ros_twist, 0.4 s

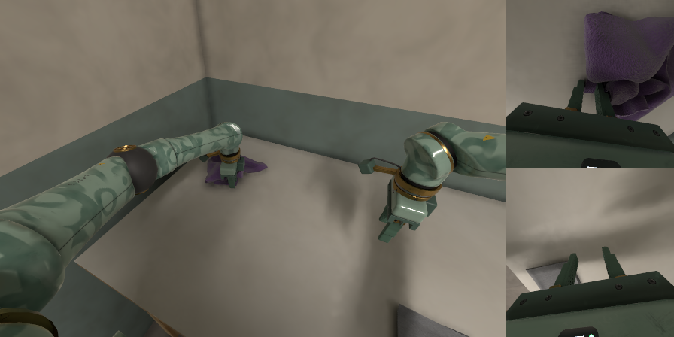R 539 -107 943, 0 0 -100, 100 -1 0, 46. L 631 349 814, 9 3 -100, 94 32 9, 21. Base. Head 26 40. Camera 154 37 1352, 69 34 -64, 44 -90 0

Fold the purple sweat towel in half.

right_twist: {linear: {x: 0.000, y: 0.000, z: 0.000}, angular: {x: 0.00, y: 0.00, z: 0.00}}
right_gripper: {position: 0.045}
left_twist: {linear: {x: 0.001, y: 0.000, z: 0.000}, angular: {x: -0.01, y: 0.01, z: 0.00}}
left_gripper: {position: 0.016}
cmd_vel: {linear: {x: 0.000, y: 0.000}, angular: {z: 0.000}}
head: {pan: 0.00, tilt: 0.00}
